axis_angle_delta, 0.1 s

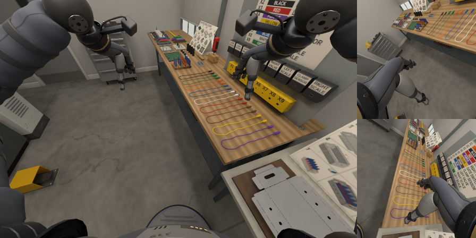R 474 -187 1185, 0 0 -100, 100 0 0, 96, tips 15 -12 123, 21 106 124, 4 106 125, -13 107 122, -28 104 102. L 534 205 1169, 0 0 -100, -100 0 0, 96, tips 15 12 123, 21 -106 124, 4 -106 125, -13 -107 122, -28 -104 102. Base. Camera 130 3 1393, 67 2 -74, 3 -100 0

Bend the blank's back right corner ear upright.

right position: -0.1 0.0 0.0; rotation: 0.17 -0.98 -0.05 0.2
left position: -0.1 0.0 0.1; rotation: 0.15 -0.99 0.08 0.1
base: -0.1 0.0 -1.7
